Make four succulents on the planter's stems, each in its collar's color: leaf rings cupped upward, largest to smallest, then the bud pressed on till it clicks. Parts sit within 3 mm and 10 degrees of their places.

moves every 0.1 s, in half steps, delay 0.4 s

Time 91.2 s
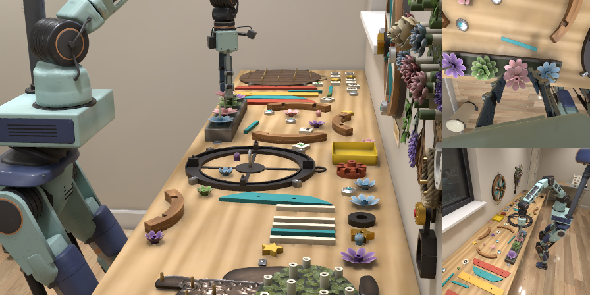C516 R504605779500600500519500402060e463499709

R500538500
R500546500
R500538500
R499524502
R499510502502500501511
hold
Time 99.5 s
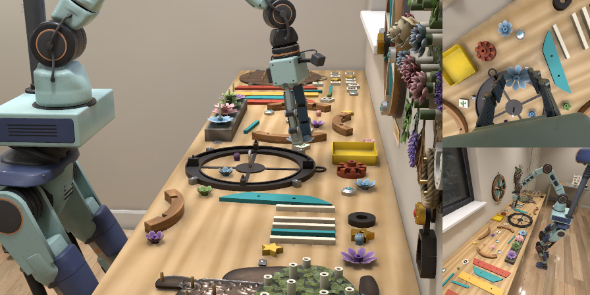C516 R545604655518598492460500408061e464479657

R458492604
R457492606
R459492607
R459492607499502502500
R458492608
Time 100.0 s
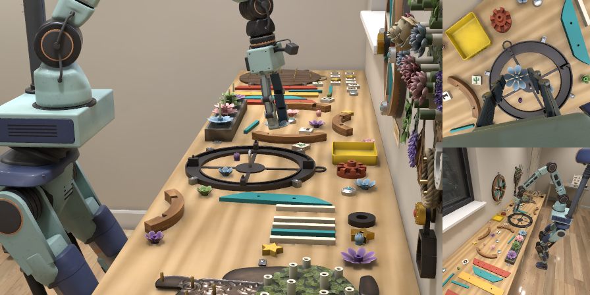C516 R533602684518598492458500409061e457475671

R457492606502502501500
R458492604
R460492605
R459492607500500500500
R460492605500502500500
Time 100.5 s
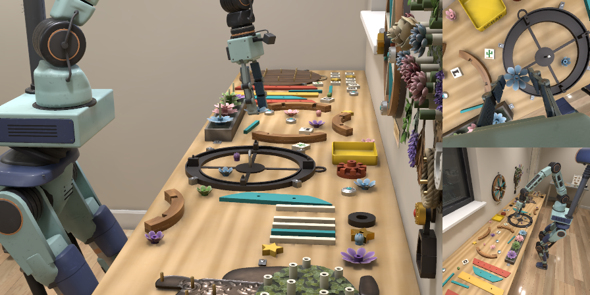C516 R522600713517598491457499410061e452475684

R461492600
R470496578
R479496556
R490498527
hold
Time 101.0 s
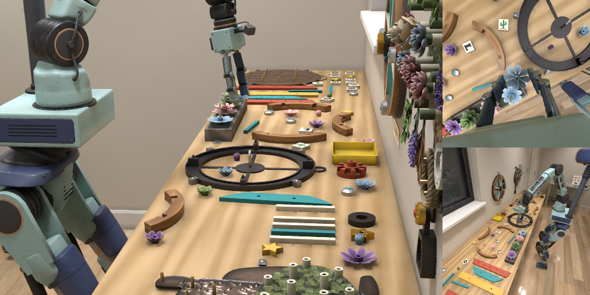C516 R511597741517598491456500410061e449478696

hold
hold
hold
R484506507
R471510512
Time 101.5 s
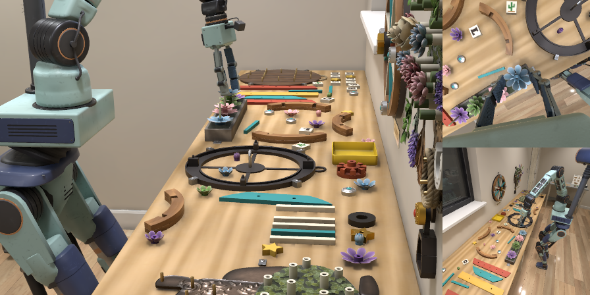C516 R507597751517598491456500410061e448480700

R466512516
R471512512
R481514507
R494514501
R501514498
